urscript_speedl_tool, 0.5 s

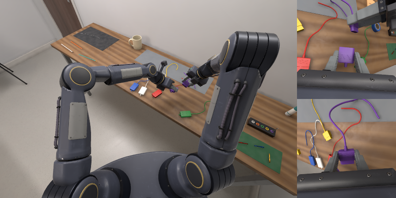R 235 598 537, -35 89 30, 77 45 -45, 38. L 146 598 487, 68 73 9, 58 -46 -67, 38. Camera 709, 0 82 57, 100 0 0

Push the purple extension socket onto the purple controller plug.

speedl(in_tool([0.017, -0.046, -0.077, 0.68, 0.15, 0.15]), a=5) # right
rq_move(192) # right
speedl(in_tool([0.067, 0.037, -0.049, -0.56, 0.01, -0.39]), a=5) # left
rq_move(193) # left
